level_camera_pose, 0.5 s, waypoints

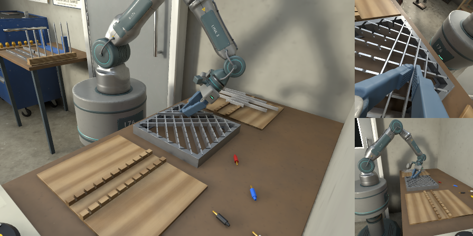R 52 410 816, -65 76 -3, -10 -5 99, 3. Base. Camera 1273, 3 47 88, 100 -6 0
R513603454435576497490495599003 B500500500

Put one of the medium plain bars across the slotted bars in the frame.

R513603454435576497490495599018
